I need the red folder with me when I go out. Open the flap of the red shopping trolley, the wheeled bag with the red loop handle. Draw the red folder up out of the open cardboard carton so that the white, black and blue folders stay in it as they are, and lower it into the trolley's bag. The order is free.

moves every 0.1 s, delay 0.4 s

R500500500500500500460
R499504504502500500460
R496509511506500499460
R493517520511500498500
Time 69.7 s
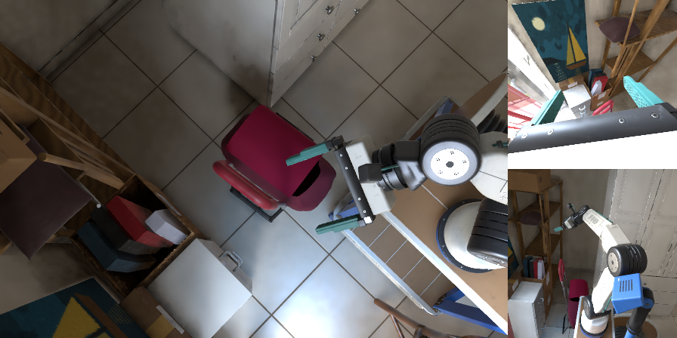C581 R520711273419554478460476589110

R490526530516499497500
R490532537519498496472
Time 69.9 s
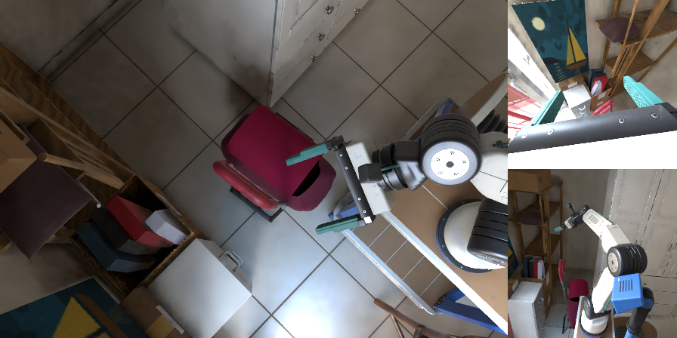C581 R520711273419554478460476588110

R491535541521498495500
R493536541522497495500
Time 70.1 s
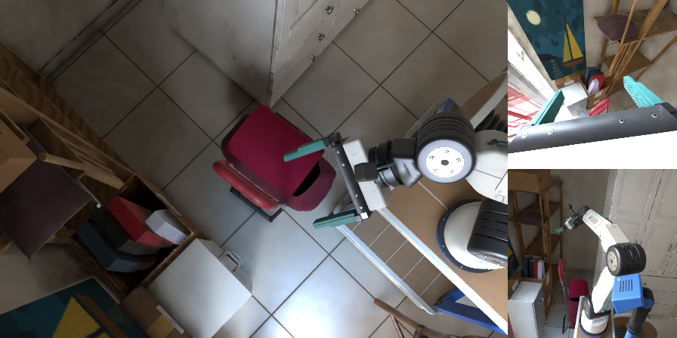C581 R519714277419556482460471587096

R494536542523496494500
R496536542523494493500
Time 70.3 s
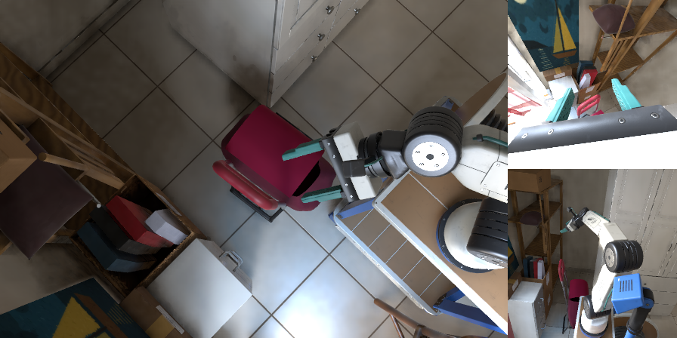C581 R517721284421560488458460582056

R498536542523493492500
R499536542523493491500
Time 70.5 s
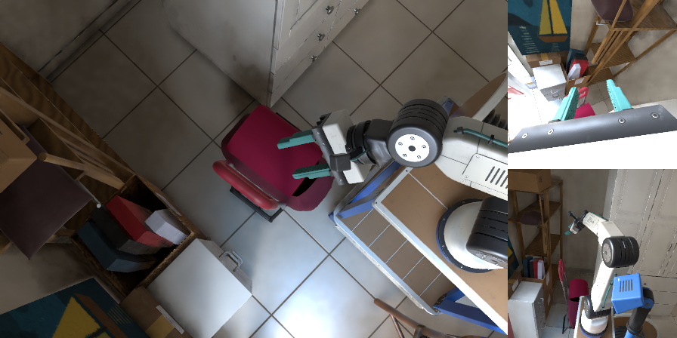C581 R515729293423564497454449573052

R501536541523491490500
R503537541523489489500
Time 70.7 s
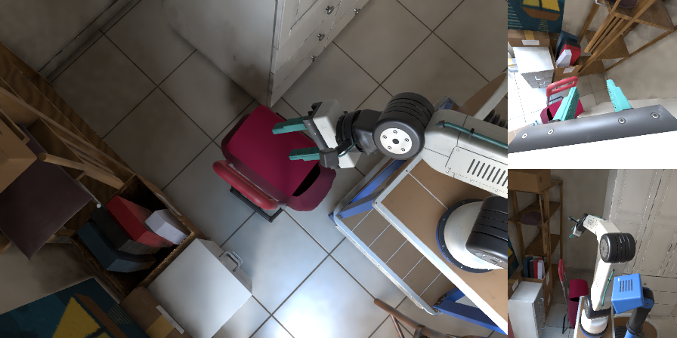C581 R513737302427568505449440561052

R504538541523489489500
R505538539523487488500
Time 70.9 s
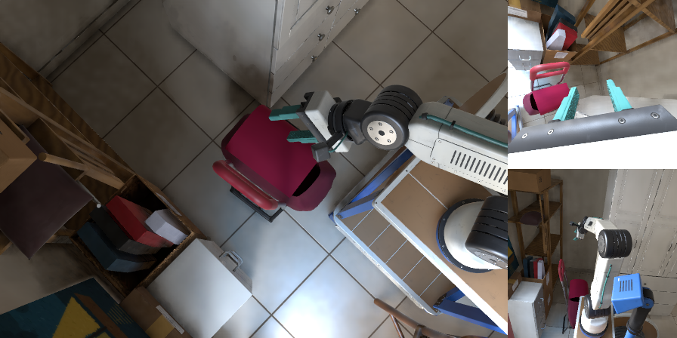C581 R513745312430571513442434547052

R507538538523485487500
R508539537523484486500
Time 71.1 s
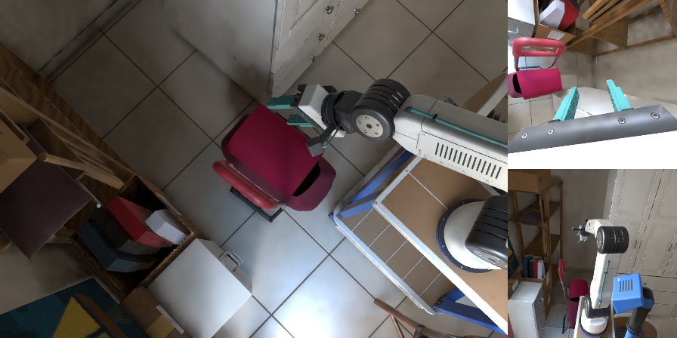C581 R513753321435573520433432530052

R509539535522483486500
R509538532521482486500
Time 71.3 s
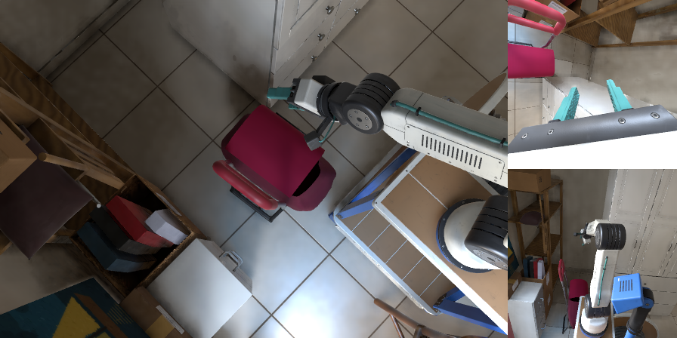C581 R514762330439574527425435512052

R510538530520482485500
R510539527519481485500
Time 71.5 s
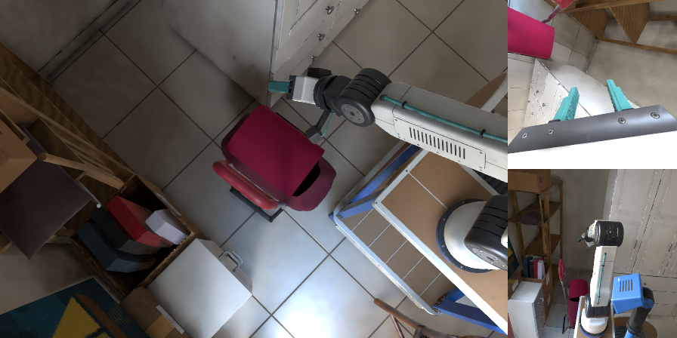C581 R516770338443575533419442491052

R511538524517479485500
R511538521516478486500
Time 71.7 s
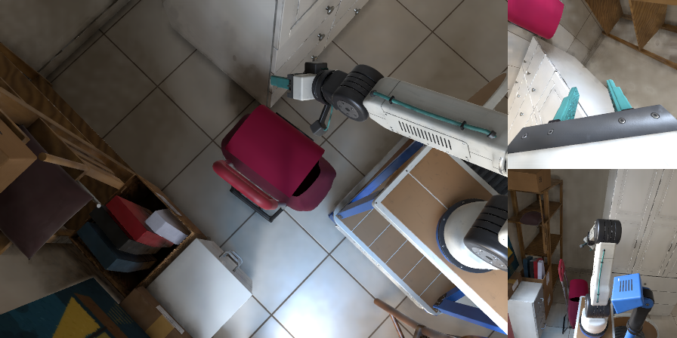C581 R518779346446575538416455471052

R512539519515477486500
R512539516515477486500
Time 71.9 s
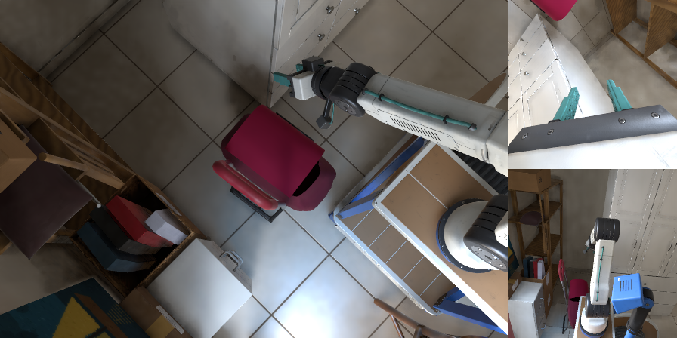C581 R520787352449575542417470453052

R512539512514476487500
R513540509513476487500
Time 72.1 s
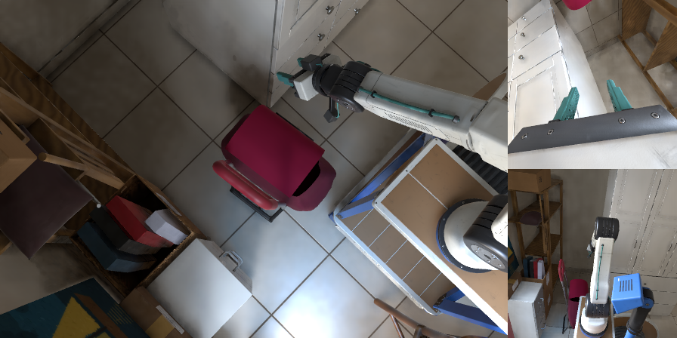C581 R522796357451576543424487436052

R513540506512475488500
R513540501511474489500
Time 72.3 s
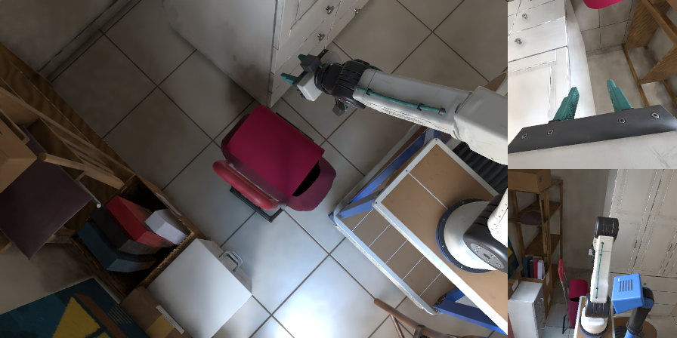C581 R524805361451576543436503423052

R513541497510473490500
R512541496510472491500
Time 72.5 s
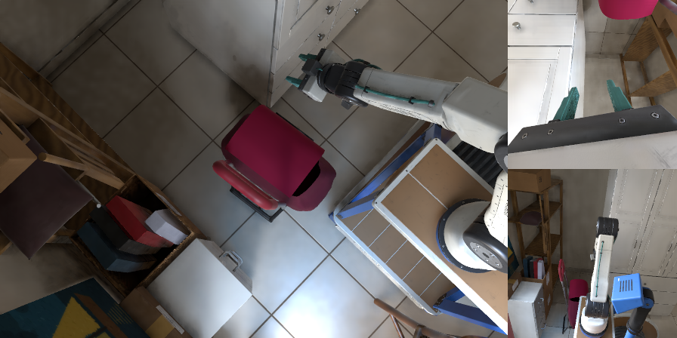C581 R527814363451576542453517413052

R510540496510472492500
R508539496509472494500
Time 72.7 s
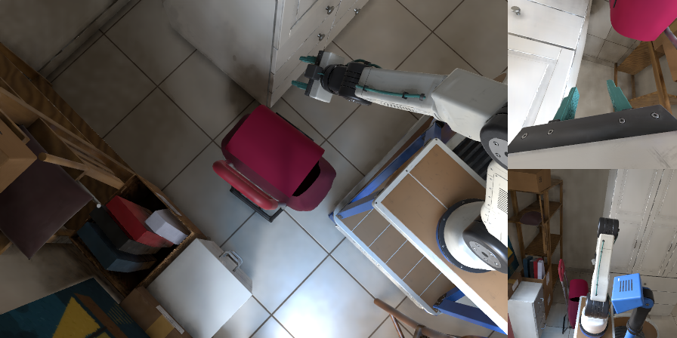C581 R530824364450577539473529408052

R505538497509472496500
R504537499510471498500
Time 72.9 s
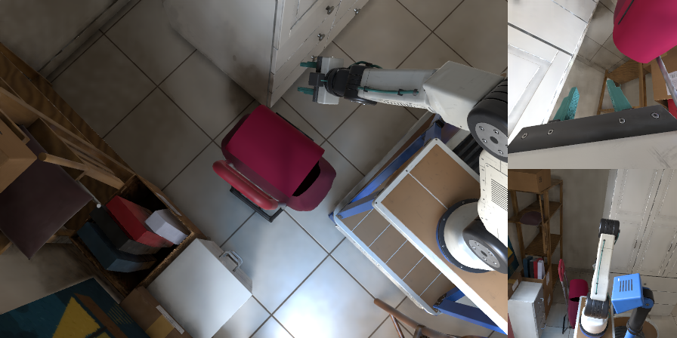C581 R533833363448578534496537407052

R502537500510471500500
R500537502510471501500
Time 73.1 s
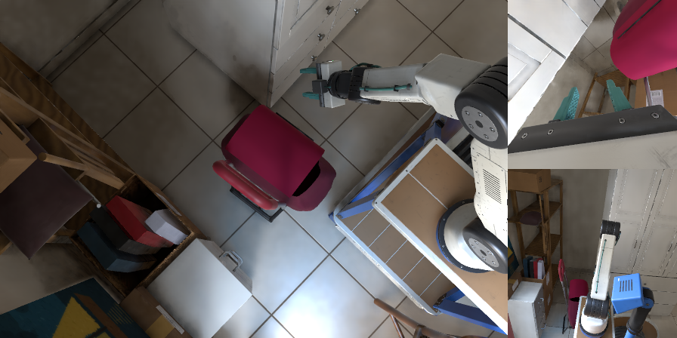C581 R535842362445579528519544412052

R500538503511472502500
R500539505511472505500
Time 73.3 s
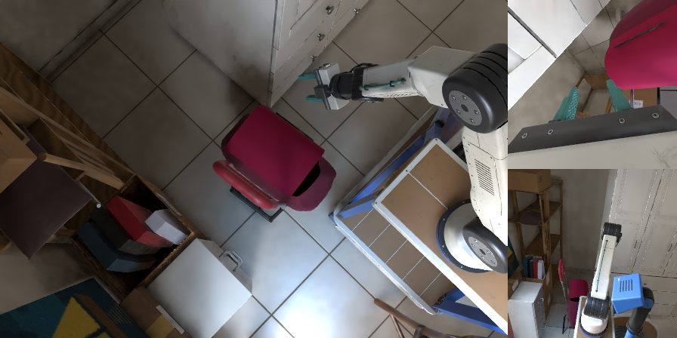C581 R535850362442579521539549422052

R499539507511472506500
R500540508512473507500
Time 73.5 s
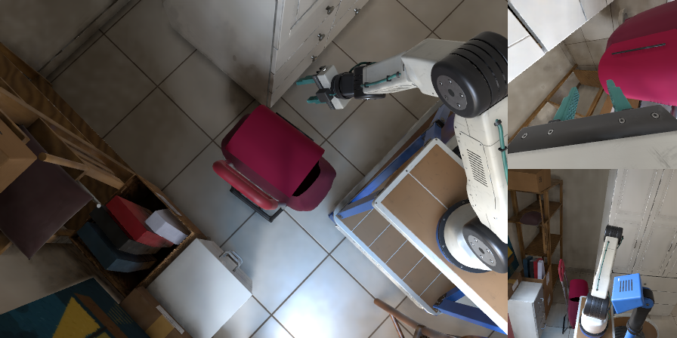C581 R536859362438577513555555437052

R501541509513474509500
R504543510513474510500
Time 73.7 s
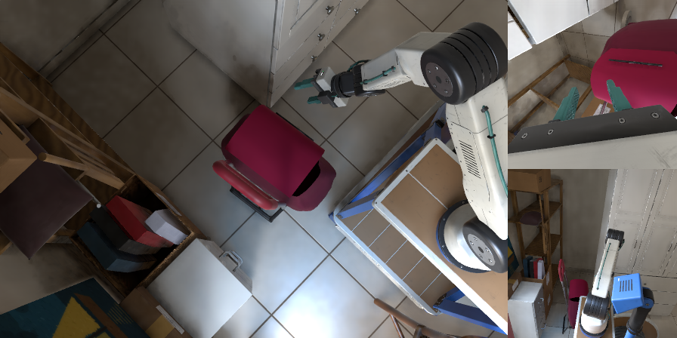C581 R536868363434575506566561456052

R506545509513475511500
R508546507514476512500
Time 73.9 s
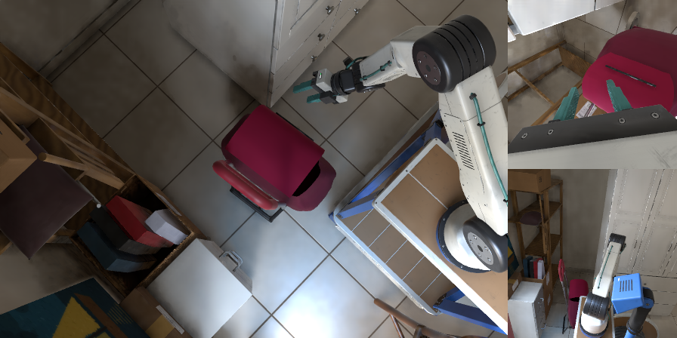C581 R535877365430571497570568477052

R511546504514476512500
R515545500513478512500
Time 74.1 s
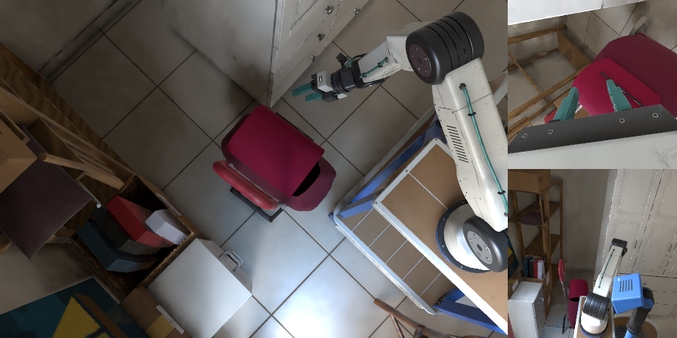C581 R536886367426567489567574498052

R517542496512480512500
R515534495509484510500
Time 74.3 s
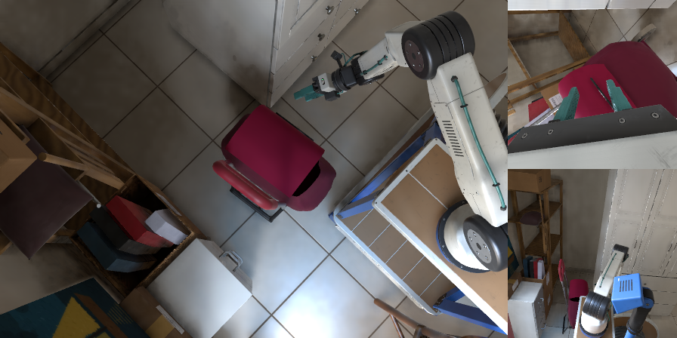C581 R537896369424562481559579518052

R511522496506490507500
R506512497504495504500
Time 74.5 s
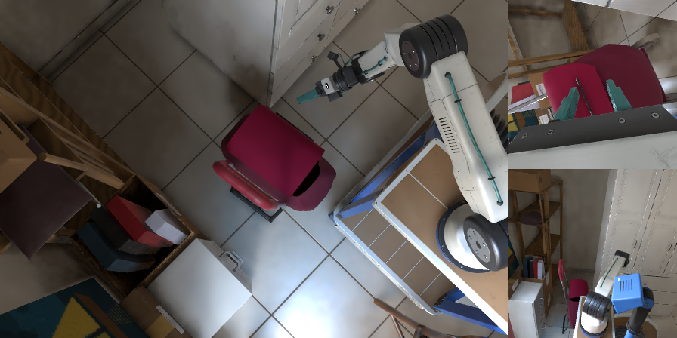C581 R540907369422557473546581537052

hold
hold
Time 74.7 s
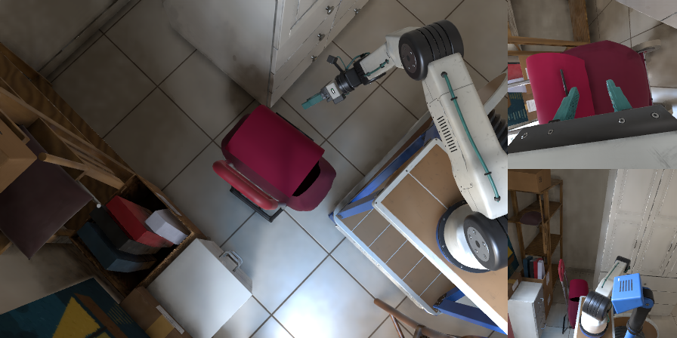C581 R544916368422552466532581550052

R500500500499500500500
R499504497499497501500
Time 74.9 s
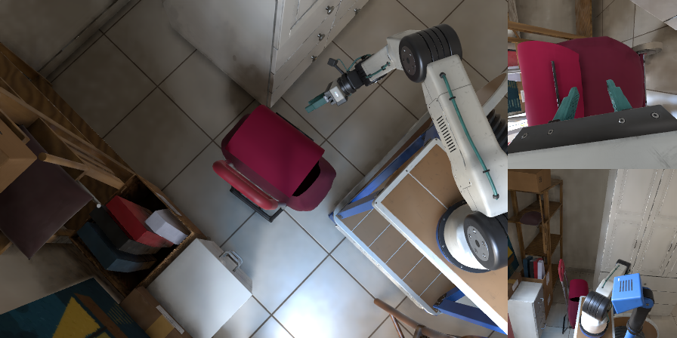C581 R546920367422550463525580555052

R497509494498494502500
R495516490496491503500
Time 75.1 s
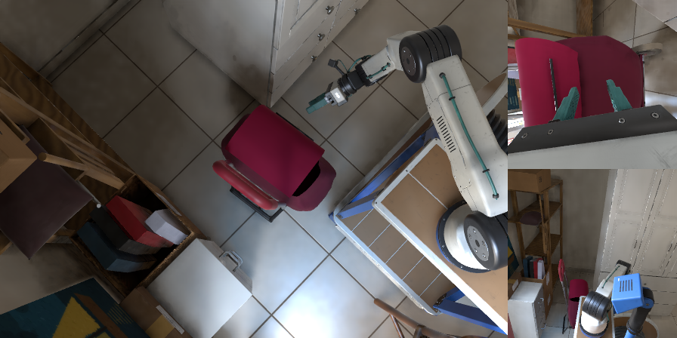C581 R546920367422550463524580556052

R494521487495488504500
R493523485495486505500
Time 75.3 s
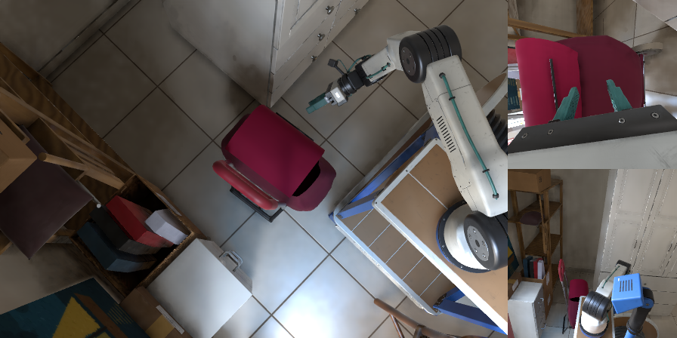C581 R546921367422549462523580555052

R492521485495486505500
R492516486496490504500
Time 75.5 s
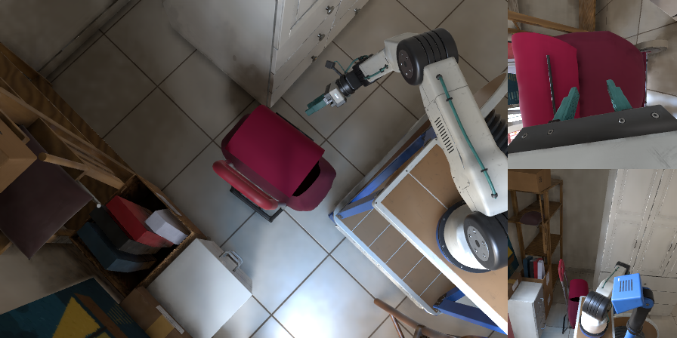C581 R545923365423547456519581555052

R492511486498494503500
R491506486499496502500
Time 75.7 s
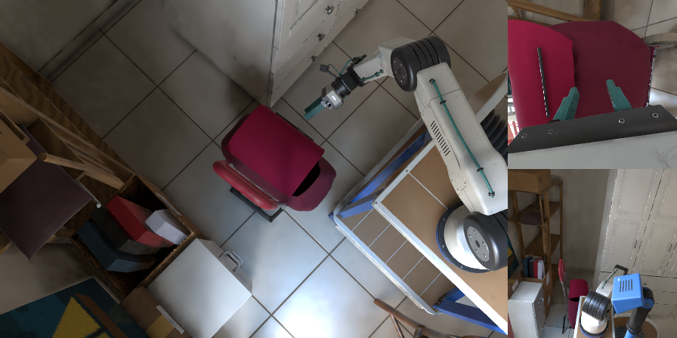C581 R544928362427542447510584553052

R490502487
R490498488
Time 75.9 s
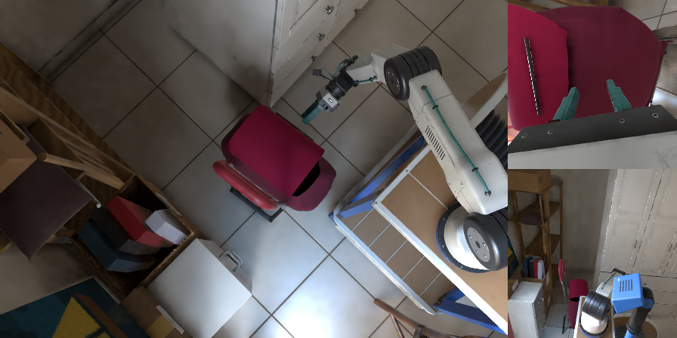C581 R542933359431538438502586550052

R492494490
R495491495
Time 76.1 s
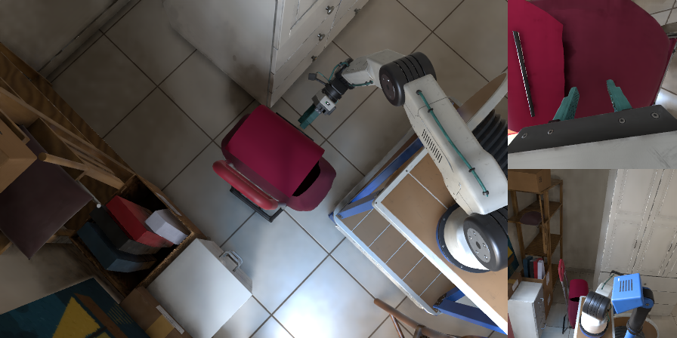C581 R540935356433535435498587549052

R498488500
R502485504
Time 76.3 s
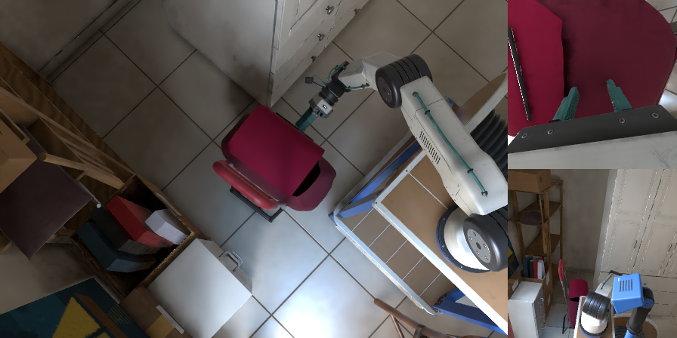C581 R538935353434535434497587549052

R505481507501500499500
R507473509
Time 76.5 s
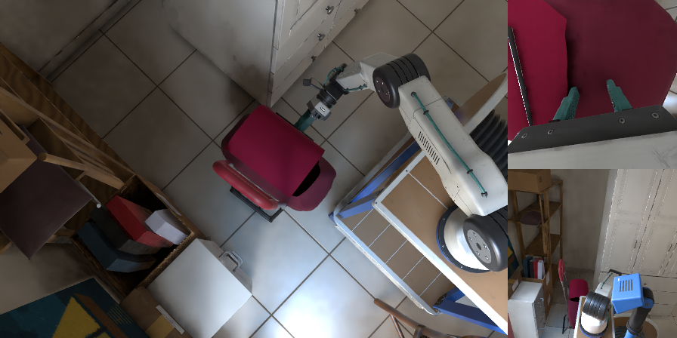C581 R536934351433535434497587549052

R508466510501501499500
R507459509502501498500
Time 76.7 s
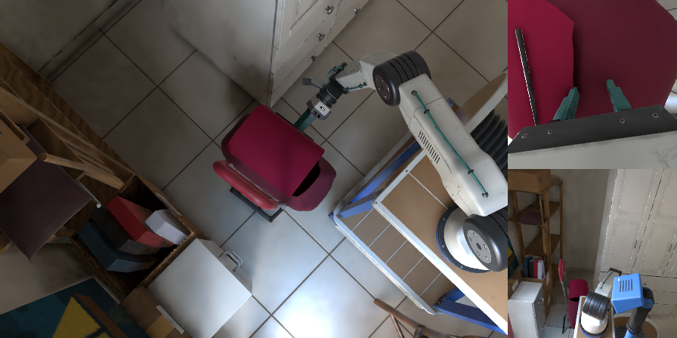C581 R536931351433535434498587549052

R506454508503501498500
R504453506504502497500
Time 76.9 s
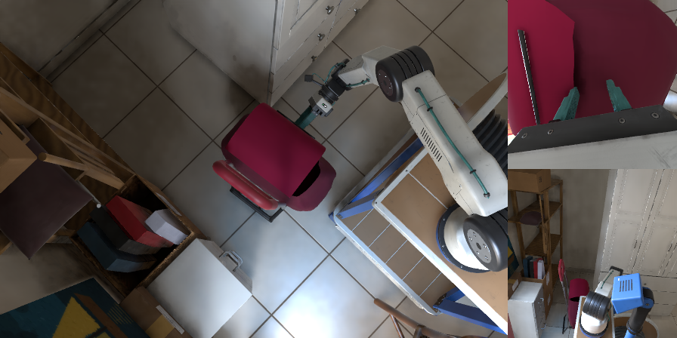C581 R537926353434536435498587550052

R502453504505502496500
R500452501506502495500
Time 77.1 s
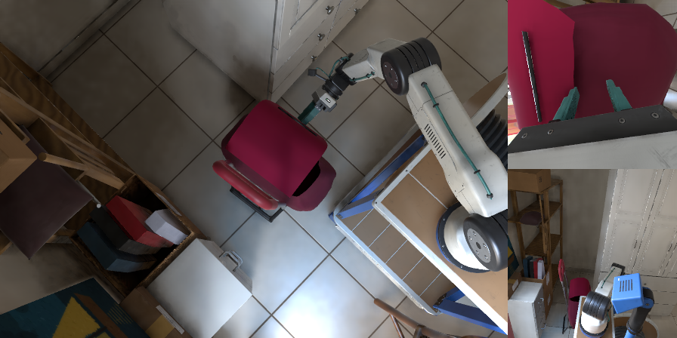C581 R539918355433538436500586551052

R498453497506503494500
R495454494506504495500
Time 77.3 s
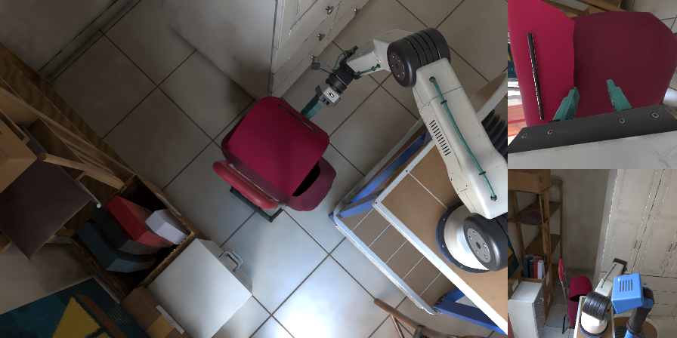C581 R540908357433541438502585553052

R492455491507503495500
R490456487508503494500
